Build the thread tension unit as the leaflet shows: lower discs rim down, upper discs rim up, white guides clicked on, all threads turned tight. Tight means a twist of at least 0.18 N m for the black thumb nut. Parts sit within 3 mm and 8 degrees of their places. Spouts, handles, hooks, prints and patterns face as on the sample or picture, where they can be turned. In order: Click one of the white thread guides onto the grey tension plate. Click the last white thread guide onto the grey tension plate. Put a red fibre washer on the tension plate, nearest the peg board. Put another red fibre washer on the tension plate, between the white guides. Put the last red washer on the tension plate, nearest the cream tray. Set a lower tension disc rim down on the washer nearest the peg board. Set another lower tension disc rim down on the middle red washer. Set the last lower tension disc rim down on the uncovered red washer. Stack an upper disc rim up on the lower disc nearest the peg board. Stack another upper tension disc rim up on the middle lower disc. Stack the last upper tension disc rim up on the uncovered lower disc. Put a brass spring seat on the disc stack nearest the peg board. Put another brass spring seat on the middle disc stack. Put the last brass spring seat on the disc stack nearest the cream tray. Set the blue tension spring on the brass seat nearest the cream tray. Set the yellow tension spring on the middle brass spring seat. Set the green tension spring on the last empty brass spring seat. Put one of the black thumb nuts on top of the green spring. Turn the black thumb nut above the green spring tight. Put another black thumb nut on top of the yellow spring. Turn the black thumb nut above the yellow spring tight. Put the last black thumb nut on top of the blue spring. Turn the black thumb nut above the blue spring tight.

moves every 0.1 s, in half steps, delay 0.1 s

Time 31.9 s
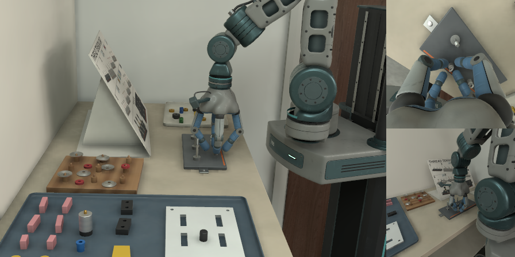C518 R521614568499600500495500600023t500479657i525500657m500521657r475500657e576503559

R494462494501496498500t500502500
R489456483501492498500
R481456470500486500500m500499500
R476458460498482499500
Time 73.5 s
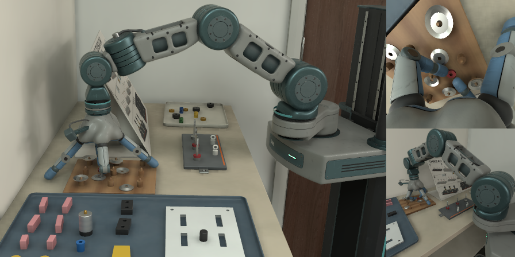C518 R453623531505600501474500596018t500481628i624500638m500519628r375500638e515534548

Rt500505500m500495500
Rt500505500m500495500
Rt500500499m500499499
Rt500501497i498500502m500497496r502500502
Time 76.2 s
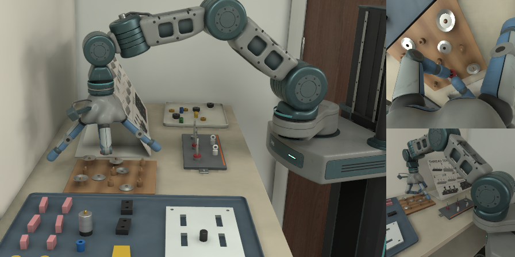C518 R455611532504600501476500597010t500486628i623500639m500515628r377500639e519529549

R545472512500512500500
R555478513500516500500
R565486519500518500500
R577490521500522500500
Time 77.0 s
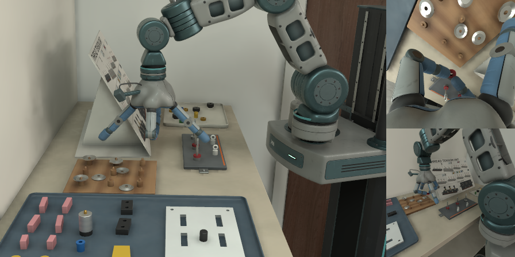C518 R485604540502600499505501600010t500486628i623500639m500515628r376500639e547513551

R597494532502528501500
R583492534500524500500
R562490535501520498500
R539490539501516498500
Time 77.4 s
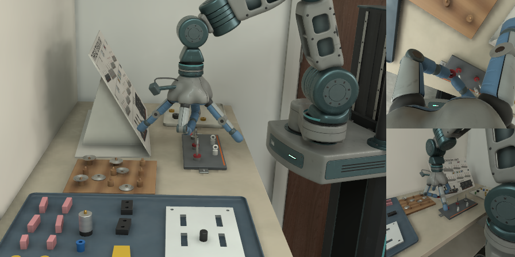C518 R505603547501600499525501597010t500486628i623500639m500515628r376500639e567506554

R520492556503518499500
R509492575503522499500
R502492594500526500500
R498494606500528500500
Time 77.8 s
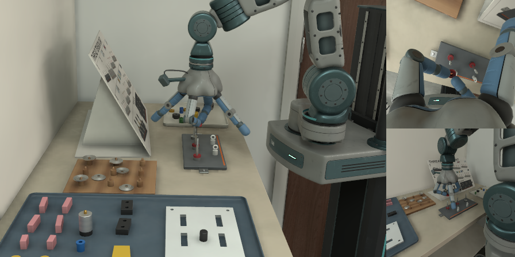C518 R509601560501600499539500592010t500486628i623500639m500515628r376500639e574505557

R495496609502524501500
R493496604502518501500
R494500589502510501500
R494506576
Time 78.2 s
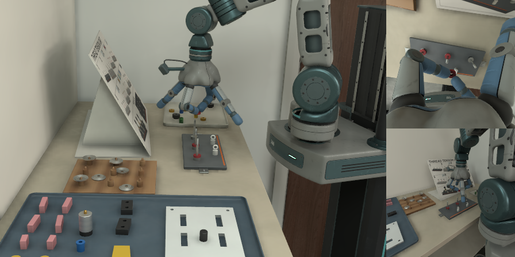C518 R508600583500600499553501585010t500486627i623500639m500515628r376500639e571504561

R495514562
R497520550
R498526535e481510519
R498528523
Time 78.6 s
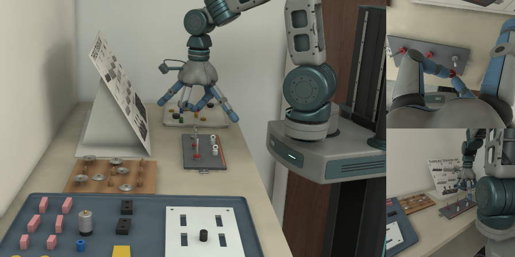C518 R507603595500600499554501584010t500486628i623500639m500515628r376500639e565505565

R500526511
R499522504
R500512500500502500500
hold
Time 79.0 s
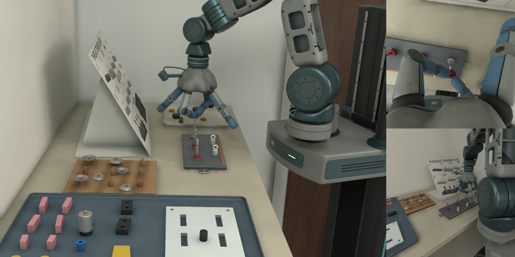C518 R507608598500600500554500584010t500486628i623500639m500515628r376500639e562506568

hold
R500500500
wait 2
R500502500
R501504498
R501506498
R500506500
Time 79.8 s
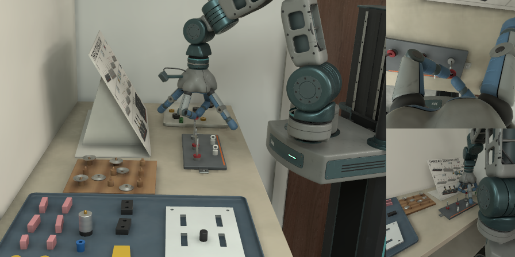C518 R507609597500600500554500584010t500486627i623500639m500515628r376500639e561506568

R500506500
R500508500
R500508500
R500510500
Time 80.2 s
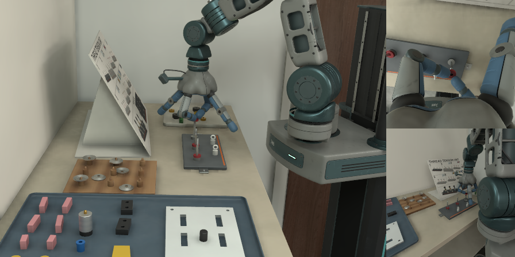C518 R507610597500600500554500584010t500486627i623500639m500515628r376500639e561507568

R500510500
R500512500
R500512500
R500512500
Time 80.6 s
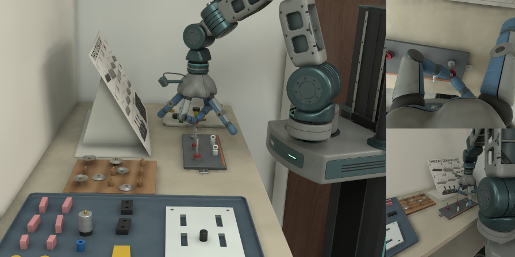C518 R507613597500600500554500584010t500486627i623500639m500515628r376500639e560507569

R500510500
R500508500
R500508500
R500510500
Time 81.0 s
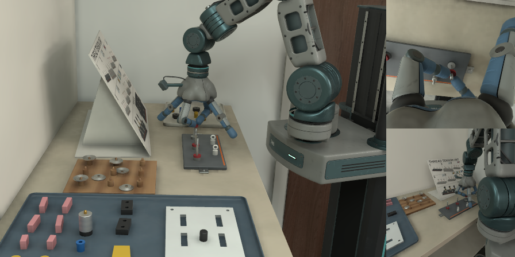C518 R507615597500600500554500584010t500486627i623500639m500515628r376500639e559507569

R500510500
R500510500
R500510500
R500512500
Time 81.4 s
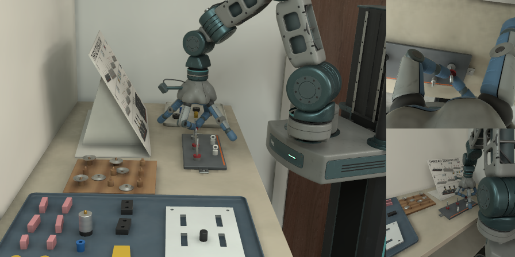C518 R507617597500600499554500584010t500486627i623500639m500515628r376500639e557508570

R502512501
R502512501
R500510500
R500510500
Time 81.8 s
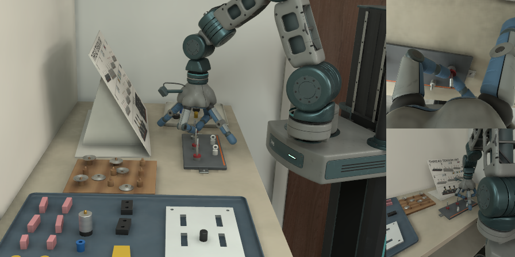C518 R507620597500600500554500584010t500486628i623500639m500514628r376500639e556508571

R500510500
R500510500
R500508500
hold
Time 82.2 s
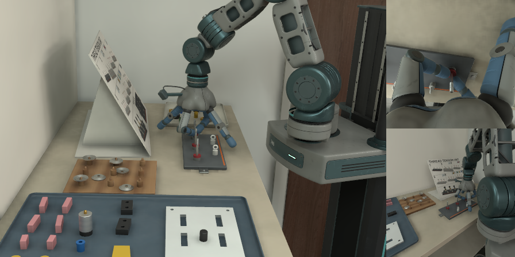C518 R507622597500600500554500584010t500486628i623500639m500515628r376500639e555509571

R500502500
hold
hold
Rt500502498m500496497
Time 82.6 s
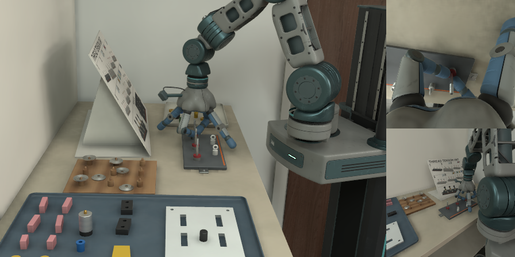C518 R507622597500600500554500584010t500486627i623500639m500515627r376500639e555509572

R500500500t500501499m500499499
Rt500499500m500501500
R500498500t500497500m500504500
Rt500494500m500506500
R500494500t500485500m500515500
R500482500i501500499
R500468500m500510500
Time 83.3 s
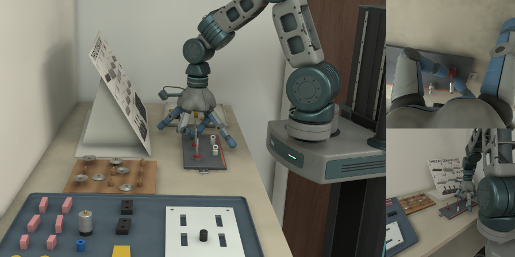C518 R507622597500600500554500584023t500479627i623500639m500521628r376500639e555509571

R500452500
R501442498
R502446488
R503460473501498498500
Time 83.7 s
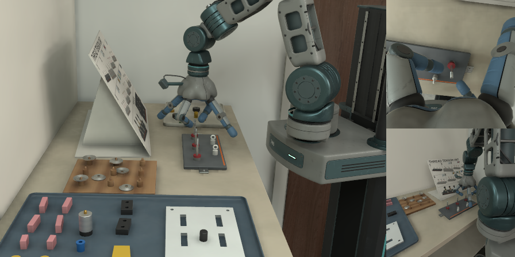C518 R507612597499600500554501584042t500470628i624500638m500530628r376500639e560507568

R505474455501496498500
R508482443500494500500
R510492429498490499500
R510498419499486497500
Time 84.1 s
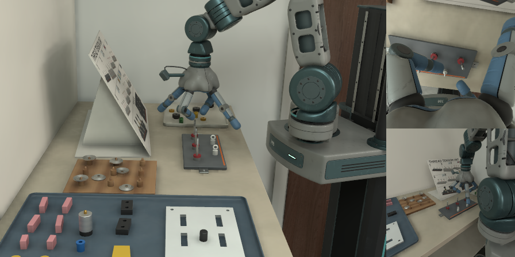C518 R508605589500600500552500585042t500470628i624500638m500531628r376500639e566505564

R511504404499482497500
R512506394499478497500
R512508394499476497500
R506508400498478499500
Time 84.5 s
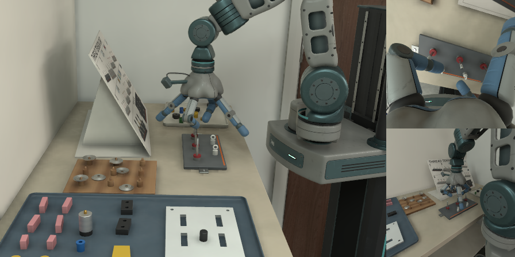C518 R511606569501600500541500591042t500470628i624500638m500531628r376500639e572504559

R499508419498482499500
R491508437498486499500
R476508453498488499500
R458508464498488499500e462518488
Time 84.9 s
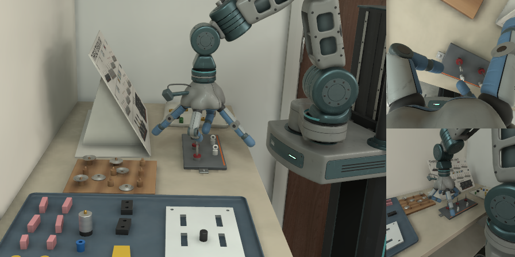C518 R511608551502600500528499596042t500470628i624500638m500531628r376500639e571505555

R435508462498486499500
R418506456499482497500
R404506455499478497500
R398508453498476499500
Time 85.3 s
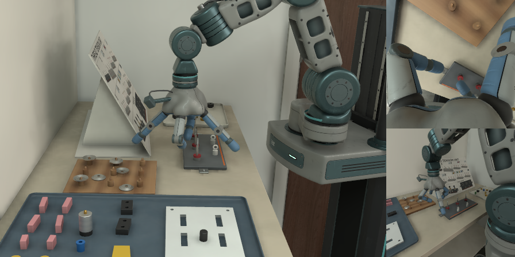C518 R499609542504600500517500599042t500470628i624500638m500531628r376500639e559510552

R398506453498476499500
R396506452500480500500
R395506454499486502500
R399504456497492501500
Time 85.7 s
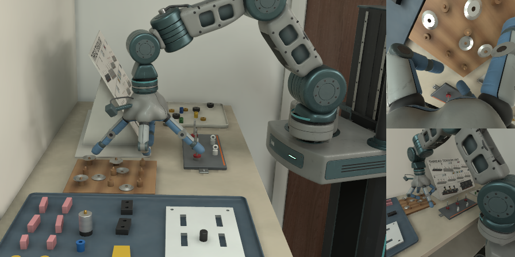C518 R477610532506600501500499600042t500470628i624500638m500531628r376500639e538519548

R408504461497496501500
R420504467
R443502475
R465500485
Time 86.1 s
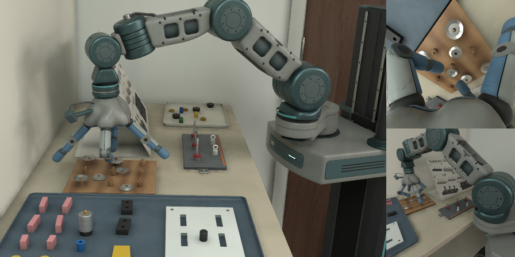C518 R457611523506600501496500600042t500470628i624500638m500531628r376500639e520530545

R483500494
hold
hold
hold
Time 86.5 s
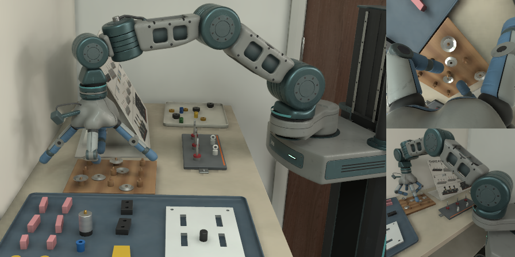C518 R452612521506600500496500600042t500470628i624500638m500531628r376500639e516534545

hold
R500514500
R499528497e498516493
R499542497
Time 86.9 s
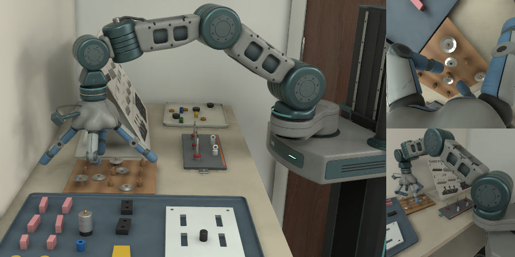C518 R453614521506600500496500600042t500470628i624500638m500531628r376500639e516534545

R501548498
R500540500
R500526500
R500516500
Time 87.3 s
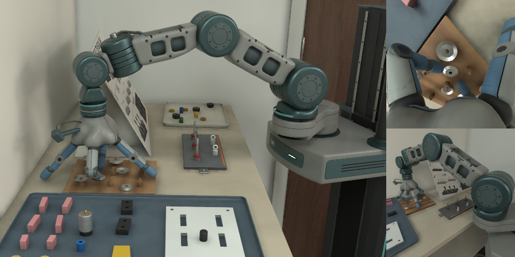C518 R452622521506600500496500600042t500470628i624500638m500531628r376500639e515538544

R500512500
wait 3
Rr501500500
hold
Rt500499500
hold
Rr501500500
Rt500505500m500495500
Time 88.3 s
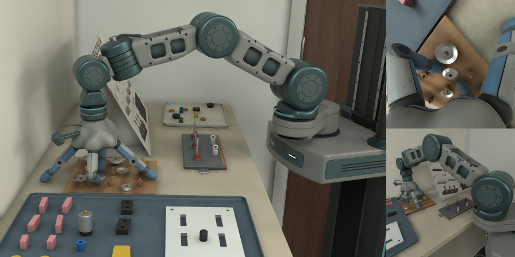C518 R452624521505600500496500600042t500469628i624500638m500530628r375500637e514539543

Rr501500501
R502504501t500505500m500495500
Rt500505500m500495500
Rt500505500m500495500
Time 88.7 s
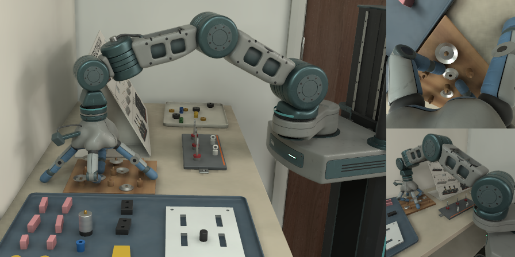C518 R452624521505600500496500600033t500474628i625500638m500526627r374500636e514538543

Rt500505500m500495500
Rt500505500m500495500
Rt500505500m500495500
Rt500501499m500499499
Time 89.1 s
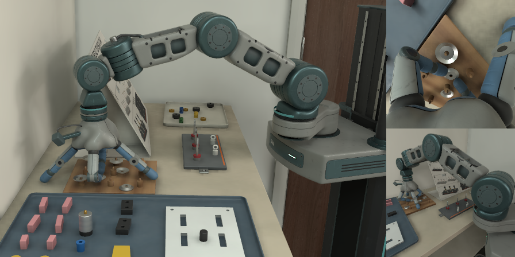C518 R452624521505600500496500600023t500479628i625500637m500521628r374500637e514538543

Rt500502497i496500504m500496496r503500503
Rt500504496i494500506m500493494r507500506
Rt500504496m500493494
Ri493500506
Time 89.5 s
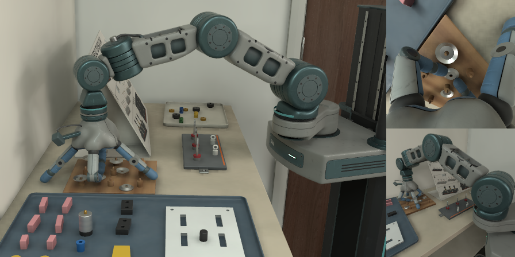C518 R452624521505600500496500600023t500479628i624500638m500521628r375500637e514538543

Ri492500506
hold
Ri493500506
hold
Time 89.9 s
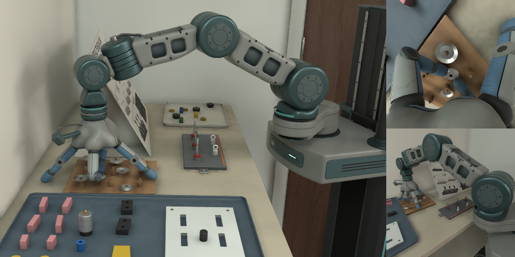C518 R452623521505600500496500600023t500479627i622500639m500521628r376500638e514538543

hold
Rt500504497i503500497r498500498
Ri502500498
hold
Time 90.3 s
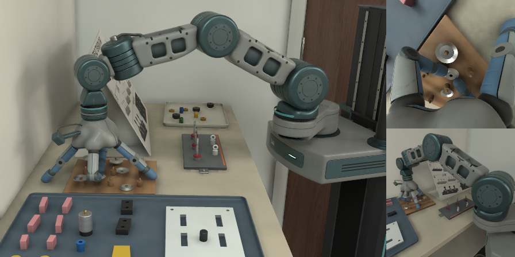C518 R452623521505600500496500600023t500479627i623500640m500521628r376500638e515538543

Ri502500498r501500501
Ri502500498m500496497r502500502
hold
hold
Ri499500501
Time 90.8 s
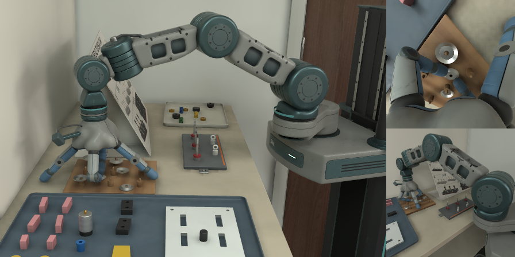C518 R452624521505600500496500600023t500479627i626500636m500521627r374500636e514538543

hold
Rm500497498r502500502
hold
Ri498500502
R500502500
R500496500
R500488500
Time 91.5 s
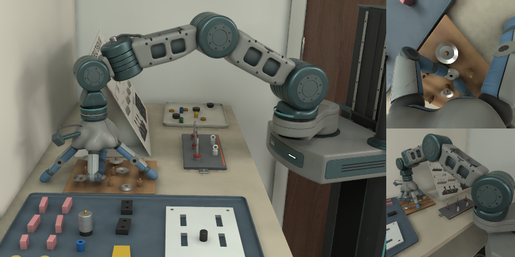C518 R452624521505600500496500600023t500480627i626500637m500522628r374500636e514538543

R502472501i500500499r501500500
R504458501500498500500i501500499
R507450505500494500500r499500499
R512450508500488500500r502500502
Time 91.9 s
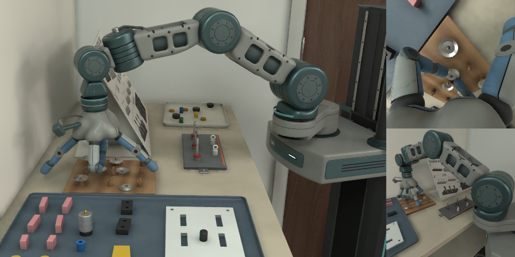C518 R453617521505600500495500600023t500481626i625500637m500523628r376500637e516536544

R520458516499482502500
R531470522499478502500r501500501
R547480529502470501500
R561486539502462501500
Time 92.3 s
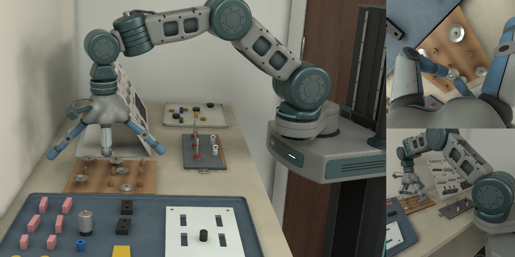C518 R458609525504600500481501598023t500481626i626500636m500523628r377500639e521529545

R578488545499454502500e578452513
R588488551499448502500
R592488552499444502500
R591488556499444502500
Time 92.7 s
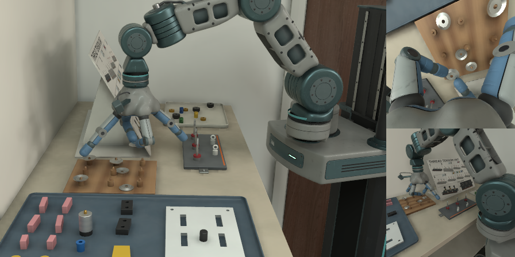C518 R475607534501600501448500585023t500481626i626500636m500523628r377500639e538518548

R589488559499446502500
R587488559500450500500
R582490557501466498500
R574494554501482498500
